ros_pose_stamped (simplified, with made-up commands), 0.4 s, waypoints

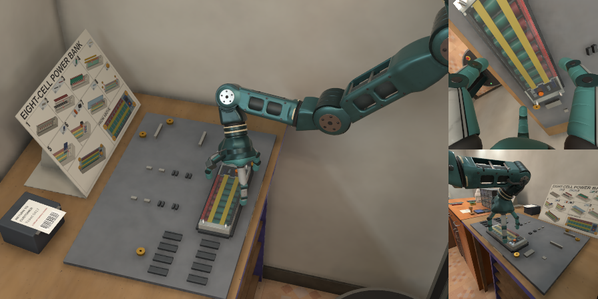R 526 41 67, 0 0 -100, 52 -85 0, 132, tips 0 -74 152, 65 37 153, -65 37 152. Base. Camera 193 1149 1267, 23 -69 -68, -95 -31 0
pose: {position: {x: 0.5261, y: 0.0411, z: 0.0674}, orientation: {x: -0.962, y: -0.272, z: -0.001, w: 0.002}}
gripper: {position: 0.1325}
thumb: {thumb_x: 0.0000, thumb_y: -0.0741, thumb_z: 0.1524}
index: {index_x: 0.0649, index_y: 0.0375, index_z: 0.1527}
middle: {middle_x: -0.0646, middle_y: 0.0373, middle_z: 0.1523}
base: {forward: 0.0000, left: 0.0000, turn_left: 0.000}

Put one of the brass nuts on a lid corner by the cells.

pose: {position: {x: 0.5461, y: 0.0301, z: 0.0747}, orientation: {x: -0.926, y: -0.376, z: 0.000, w: 0.002}}
gripper: {position: 0.1115}
thumb: {thumb_x: 0.0000, thumb_y: -0.0627, thumb_z: 0.1524}
index: {index_x: 0.0551, index_y: 0.0318, index_z: 0.1527}
middle: {middle_x: -0.0537, middle_y: 0.0311, middle_z: 0.1523}
base: {forward: 0.0002, left: 0.0000, turn_left: 0.000}
